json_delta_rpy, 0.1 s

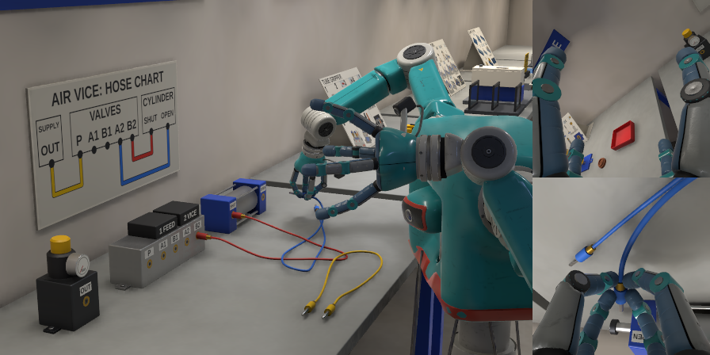R 318 -579 67, 11 -32 -94, 99 12 8, 14, tips 0 -13 122, 11 0 122, 0 15 123, -16 0 123. L 356 419 385, 97 -25 -7, -25 -97 -4, 126, tips 0 73 123, 73 0 123, 0 -73 123, -73 0 123. Base. Camera 434 1466 623, -1 -97 -24, -100 1 0

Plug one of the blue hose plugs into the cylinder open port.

{"right": {"position": {"x": 4.9, "y": -1.4, "z": -2.6}, "rotation": {"roll": -1.3, "pitch": 0.2, "yaw": 4.5}, "grip": 0.00}}
